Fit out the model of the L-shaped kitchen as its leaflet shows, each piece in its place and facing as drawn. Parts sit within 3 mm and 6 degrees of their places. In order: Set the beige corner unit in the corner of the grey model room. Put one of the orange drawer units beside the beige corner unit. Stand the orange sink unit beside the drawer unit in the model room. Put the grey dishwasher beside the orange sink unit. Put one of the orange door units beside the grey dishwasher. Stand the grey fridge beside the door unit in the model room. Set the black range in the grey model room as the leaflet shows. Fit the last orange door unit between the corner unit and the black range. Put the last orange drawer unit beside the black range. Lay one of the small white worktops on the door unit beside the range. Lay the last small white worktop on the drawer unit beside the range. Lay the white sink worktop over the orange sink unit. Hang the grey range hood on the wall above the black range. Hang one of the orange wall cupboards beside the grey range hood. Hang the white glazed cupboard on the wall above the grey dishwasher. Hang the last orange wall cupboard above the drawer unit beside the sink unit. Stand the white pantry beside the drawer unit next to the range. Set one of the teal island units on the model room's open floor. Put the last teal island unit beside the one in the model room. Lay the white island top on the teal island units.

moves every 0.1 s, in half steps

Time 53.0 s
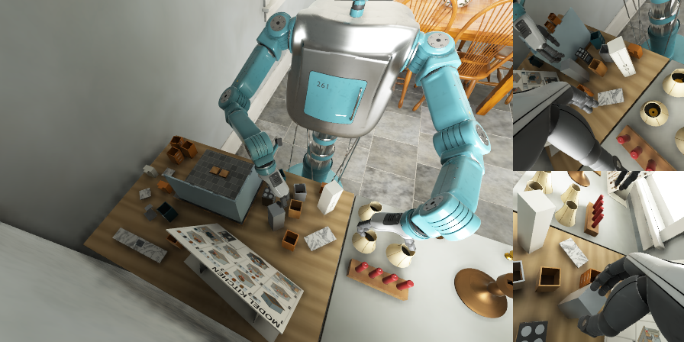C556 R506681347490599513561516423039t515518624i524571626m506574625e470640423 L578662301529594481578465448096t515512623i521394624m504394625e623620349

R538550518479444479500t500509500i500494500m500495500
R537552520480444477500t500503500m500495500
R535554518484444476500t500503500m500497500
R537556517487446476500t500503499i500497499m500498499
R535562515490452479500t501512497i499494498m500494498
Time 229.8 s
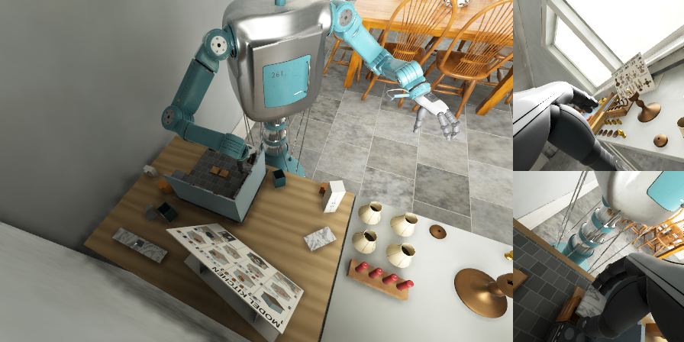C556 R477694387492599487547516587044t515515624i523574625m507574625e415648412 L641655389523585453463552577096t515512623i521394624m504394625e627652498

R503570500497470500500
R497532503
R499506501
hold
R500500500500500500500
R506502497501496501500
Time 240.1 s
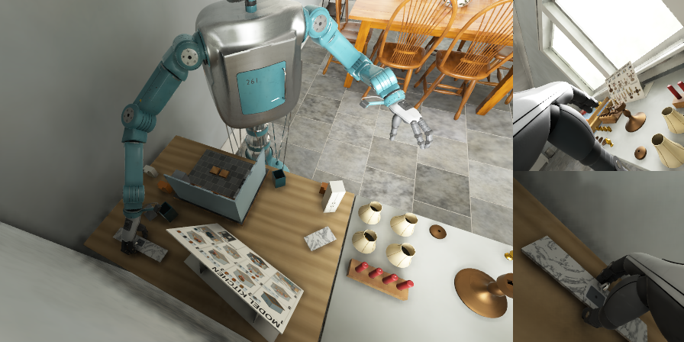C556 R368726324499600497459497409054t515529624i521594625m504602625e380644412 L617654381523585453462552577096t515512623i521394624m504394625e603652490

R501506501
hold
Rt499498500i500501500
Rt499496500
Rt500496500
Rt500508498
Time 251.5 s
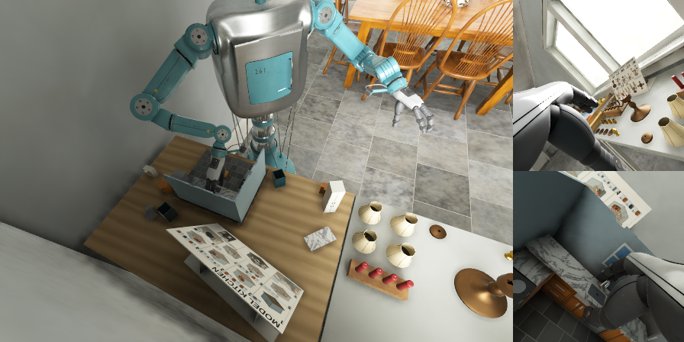C556 R447703371495599485460484410055t515531624i521599625m504602626e393633412 L625654397523585453462552577096t515512623i521394624m504394625e611652507

R501450507
R513448532
R526464559e511504491
R534490576e525524491
R534514573e533540496
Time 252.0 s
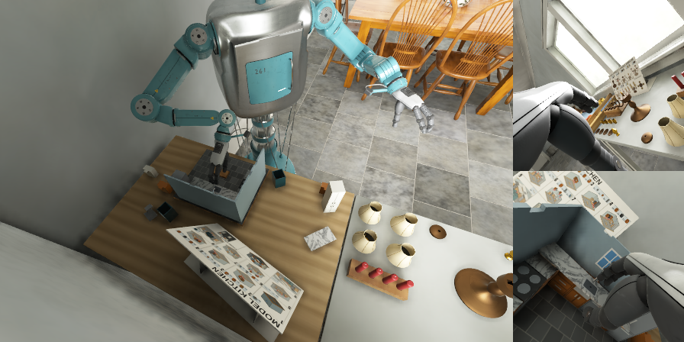C556 R453694384495599484460483410055t515531624i521599625m504602626e393633411 L625654397523585453462552576096t515512623i521394624m504394625e611652507

R521546547e528542503
R506568514e518534507
R496558490e507516507
R490536479500500500500e500502503
R487516476
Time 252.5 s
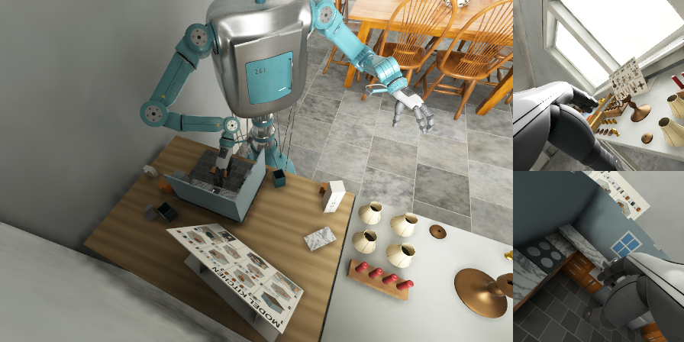C556 R453707385494599484460483410055t515530624i521599625m504602626e397639412 L625654397523585453462552576096t515512623i521394624m504394625e611652507

R489506477
R493502482
R494500486
R496498490
R497500492
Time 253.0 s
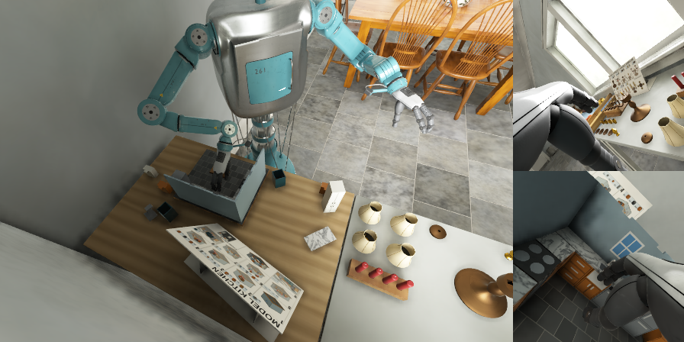C556 R451707381495599484460483410055t515530624i521599625m504602626e396638412 L625654397523585453462552577096t515512623i521394624m504394625e611652507

R499500496
hold
hold
hold
Rt500474501i503491500m502489500
Rt500469501i503497500m502494500
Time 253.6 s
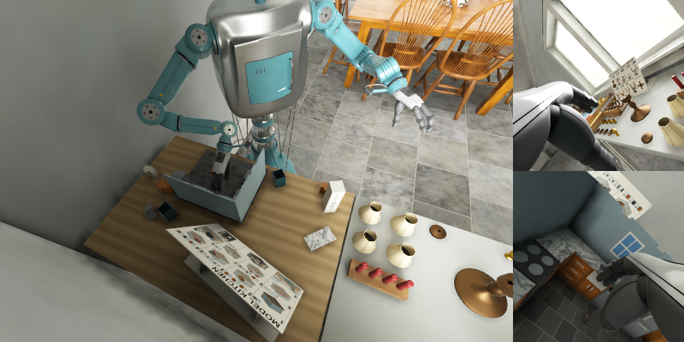C556 R451707381495599484460483410062t515519625i522594625m505597626e396637412 L625654397523585453462552577096t515512623i521394624m504394625e611652507

Rt500467500i502505500m502502500
Rt500480499i501511500m501511500
Rt500488498i500508499
Rt500493498i500504499
Rm500503499
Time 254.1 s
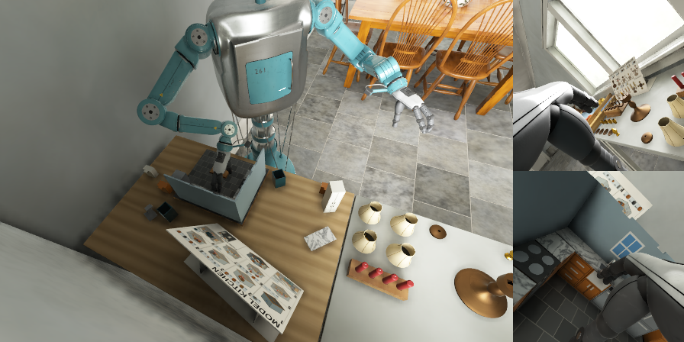C556 R451707381495599484460483410096t515490623i524604625m507604626e396637412 L625654397523585453462552577096t515512623i521394624m504394625e611652507

Rt500497499m500503499
Rm500504499
hold
Ri501503499m500504499
hold
Rm500505499
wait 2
Ri500503499
hold
Rm500505499
hold
Ri501503499
Rm500505499
Rm500506499
hold
Rm499506499
Ri501503498
hold
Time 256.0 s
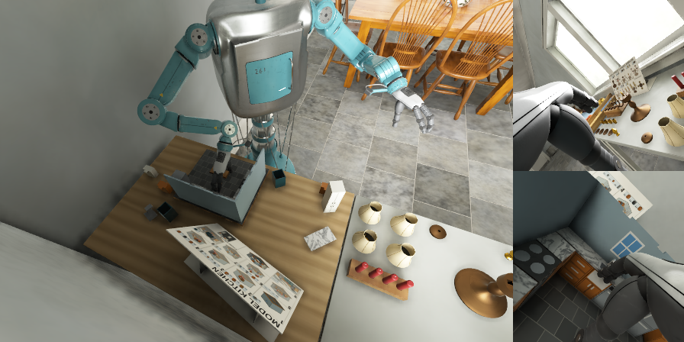C556 R452707381495599484460484410096t515488623i524606624m506606625e396638412 L625654397523585453462552576096t515512623i521394624m504394625e611652507

Ri500503499
Ri500502499
Ri500501499m500506499
Ri500501500e497508508
Re492522523
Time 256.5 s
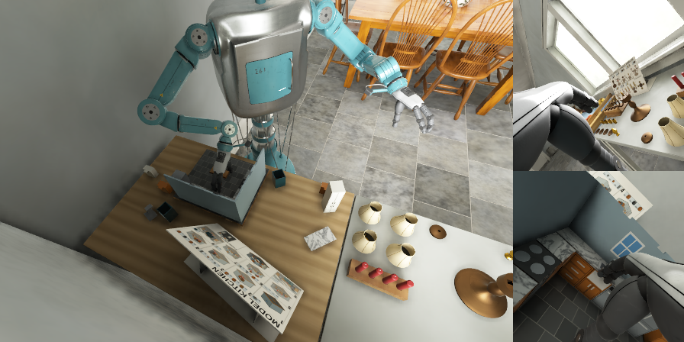C556 R452707381495599484460484410096t515488623i524606624m506606625e396638413 L625654397523585453462552577096t515512623i521394624m504394625e611652507

Ri499497501e489532537
Ri499500500e490536544
Rm501507499e492538545
Ri500502500e494540548
Re497540551
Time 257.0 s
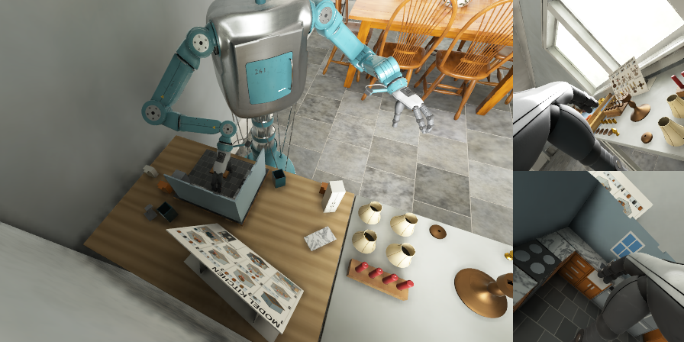C556 R452707381495599485460484410096t515488623i523606624m506606626e394648424 L625655397523585453462552577096t515512623i521394624m504394625e611653507

R499500496e503540554
Re507542558
Re511544559
Rm500507498e516544564
Re523546568
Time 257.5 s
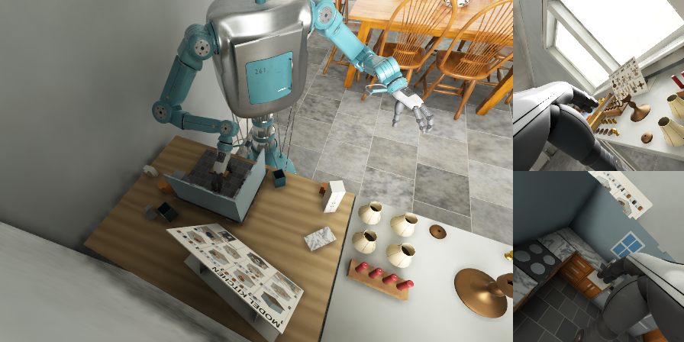C556 R452707381495599485460484410096t515488623i523604625m506606626e396659439 L625654397523585453462552577096t515512623i521394624m504394625e611652507

Re531544571
Rm501507498e538544572
Re548542573
Re557538573
Rm501508498e564534572
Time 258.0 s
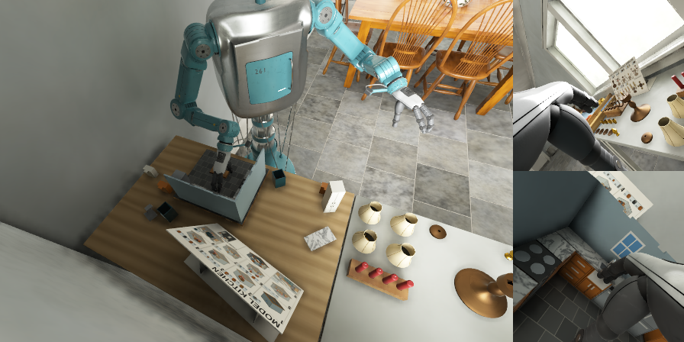C556 R452707381495599485460484410096t515488623i523604625m506606625e408670458 L625654397523585453462552576096t515512623i521394624m504394625e611652507

Re572530569
Re572524561
hold
hold
hold
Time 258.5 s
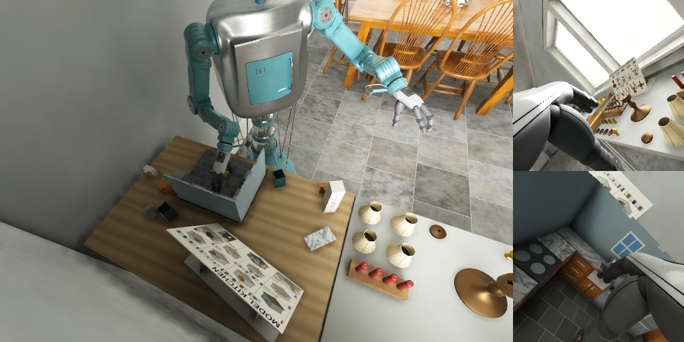C556 R452707381495599485460484410096t515488623i523604625m507606625e420675469 L625654397523585453462552576096t515512623i521394624m504394625e611652507

hold
R504480510500494503500t500506501i501498500m500503499
R506456520501486504500t500513502i501493501m500494500
R493426513507472507500t500517501i500489500m500486501
R473404496514456508500t500514501m500486501
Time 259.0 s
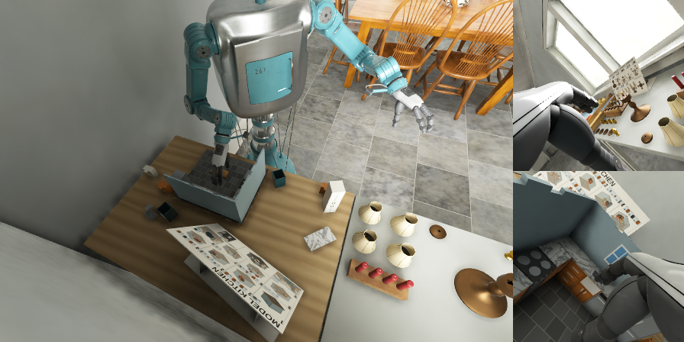C556 R451696383493599487474485405079t515502625i524593627m507599625e417674468 L625654397523585453462552576096t515512623i521394624m504394625e611652507

R449400480521446507500t500511500m500487500
R433408473525440506500t500512500i500495499m500488500
R425414471525438503500t500508500i500489500m500488500
R422420473521438499500t500505500i500488500m500488500
R415426472516436493500t500503500i500488500m500489500e429434466
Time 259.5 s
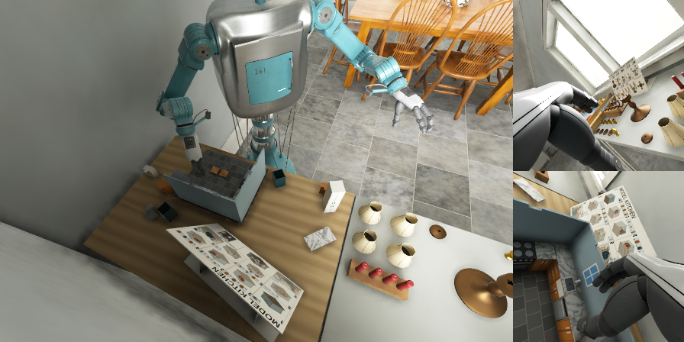C556 R432672377493600503529505405051t515515625i523581625m507580625e393660451 L625654397523585453462552577096t515512623i521394624m504394625e611652507

R407432469508436489500i500495500m500495500e446444478
R397450465499438487500t500502500i500496500m500497500e465460490
R388474465487442490500t500499500i500499500e477474497
R387506466477452494500t500504499i500497499m500497499
R390536466470464499500t500502500i500499500m500499500
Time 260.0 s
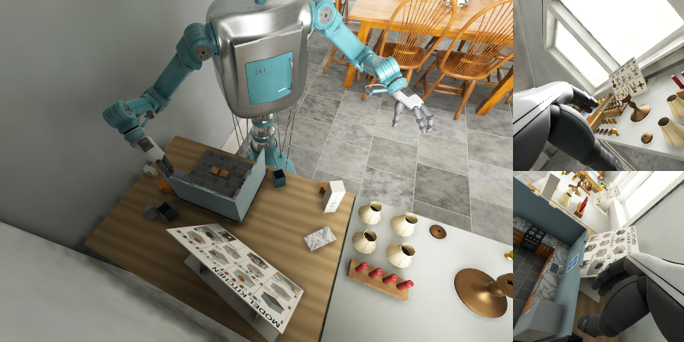C556 R403665368501600492572493431042t515518624i523574625m507574625e384651448 L625654397523585453462552577096t515512623i521394624m504394625e611653507

R397562471467480504500t500503500i500499500m500499500
R405580473465494510500t500506500i500497500m500497500
R414590476465500513500t499500500i501500500m500501500
R419596479466500514500t500499500i500501500m500501500
R429602480469500511500
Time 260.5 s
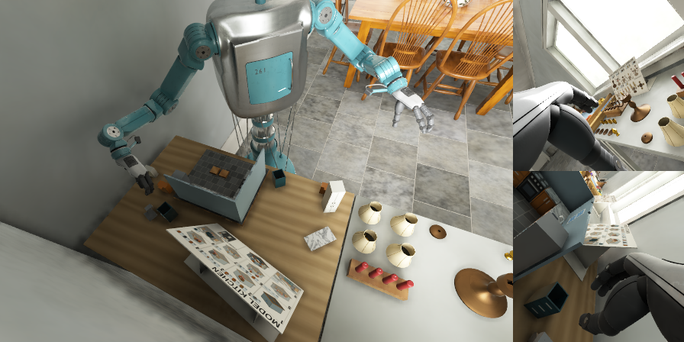C556 R379687360495592462577479440040t515520624i524574625m507574625e389657453 L625654397523585453462552577096t515512623i521394624m504394625e611652507

R441610483475500511500i500501500
R465606487484500507500
R486592492493500504500
R499556496
R501520499
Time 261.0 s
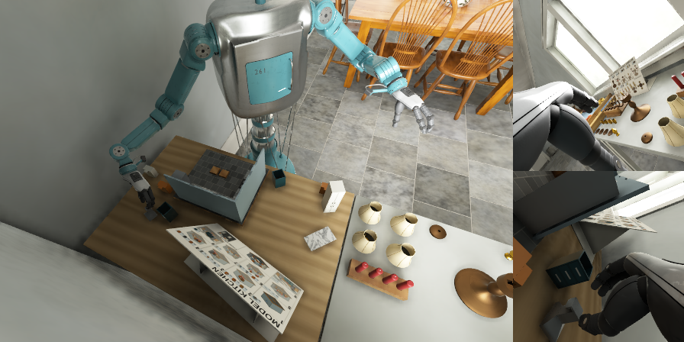C556 R372708357492587452578475442041t515519624i524575625m507574625e395661448 L625654397523585453462552577096t515512623i521394624m504394625e611652507

hold
hold
R496526496500502503500t500505500i500495500m500495500
R491550492500504503500
R493550490t500505500i500495500m500495500
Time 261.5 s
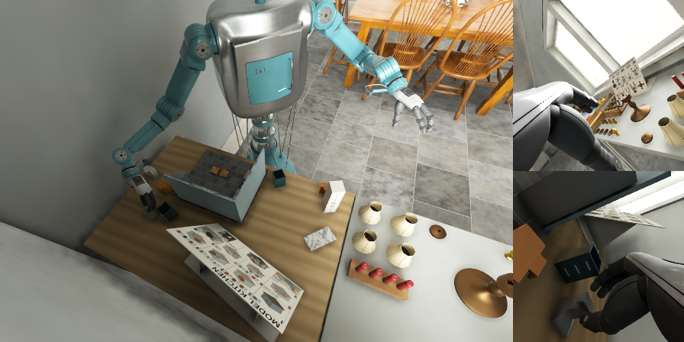C556 R371715356490587452577477441032t515523624i524571625m507570625e396661446 L625654397523585453462552577096t515512623i521394624m504394625e611652507

R493536493t500504500i500495500m500495500
R496520496t500504500i500496500m500495500
Rt500504500i500495500m500495500
Rt500504500i500495500m500495500
Rt500504500i500495500m500495500
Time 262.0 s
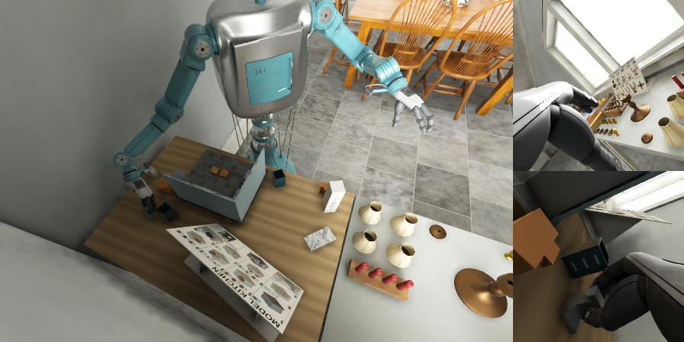C556 R370718355490587452577477441020t516528625i524564625m507563625e396660442 L625654397523585453462552577096t515512623i521394624m504394625e611652507

Rt500505500i500495500m500495500
Rt499500500i500497500m499500500
Rt500505498m500498498
Rt501510497i499497499m500496498
Rt501515496i499495498m500494498
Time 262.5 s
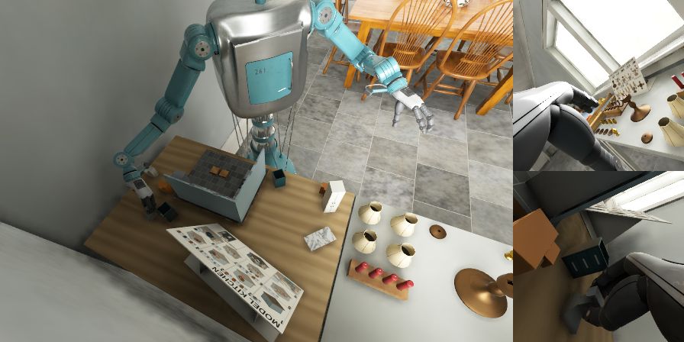C556 R370718355490587453577477441017t515530624i524562626m507562625e396660442 L625654397523585453462552577096t515512623i521394624m504394625e611652507

Rt501513497
Rt501513497i499494498m499493498
hold
R500496500
R500472500500502500500t501513496m500493497
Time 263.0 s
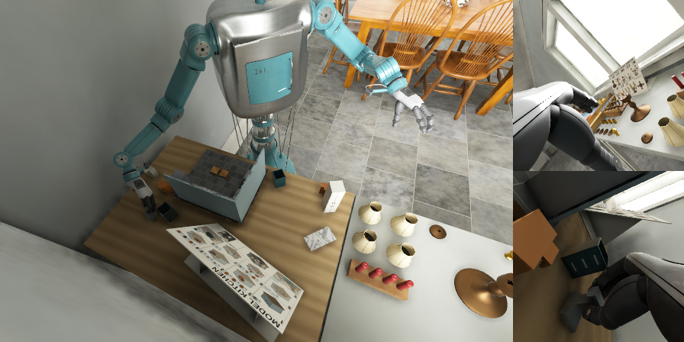C556 R370717355490587453577477441016t515530624i524561625m506561625e396660442 L625654397523585453462552577096t515512623i521394624m504394625e611652507

R501444501500504500500
R508418503500512500500
R521402504500520500500
R537398508500526500500
R550400513500528500500e516516552
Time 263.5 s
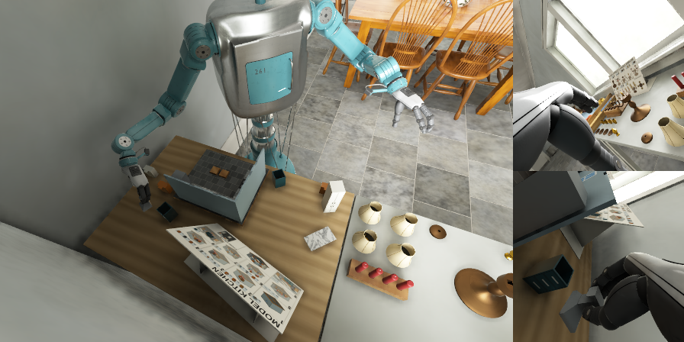C556 R375694357481588456567478429016t516530624i524561625m506561625e395663455 L625654397523585453462552577096t515512623i521394624m504394625e611652507

R555402513500530500500e521518538
R558404513500528500500e521514521
R559406514499526499500e517512506
R555412513499522499500
R534446508499514499500
